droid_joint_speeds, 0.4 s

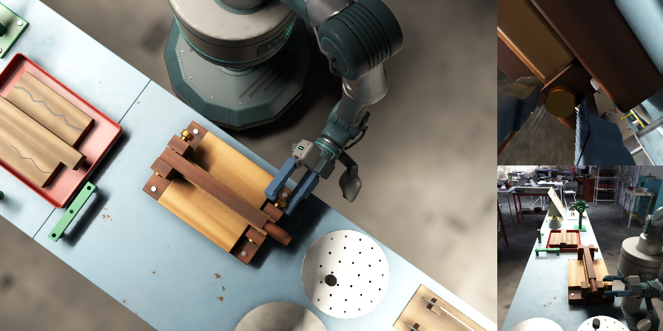R joints 10 50 123 -110 88 140, 487 -318 69, 17 -99 1, 82 14 -56, 44. Torso joints 79. Base. Camera 437 -390 1314, -6 6 -100, 71 71 0

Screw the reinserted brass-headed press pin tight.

[0.03, 0.03, 0.07, -0.02, 0.03, -2.13, 0.52, 0.000, 0.000, 0.000, 0.000]
